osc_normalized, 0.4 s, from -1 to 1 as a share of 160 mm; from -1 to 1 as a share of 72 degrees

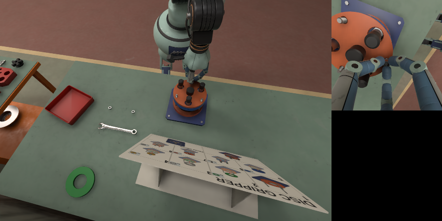R 409 18 126, 0 0 -100, -91 41 0, 9, tips 0 -13 147, 11 5 146, -11 6 146. Base. Camera 817 -82 614, -48 -1 -88, 1 100 -2

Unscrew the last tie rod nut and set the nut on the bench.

[0.004, 0.001, 0.038, -0.001, 0.002, 0.165, 1.00, 0.000, 0.000, 0.000, 0.000, 0.000, 0.000, 0.000, 0.000, 0.000, 0.000, 0.000, 0.000]
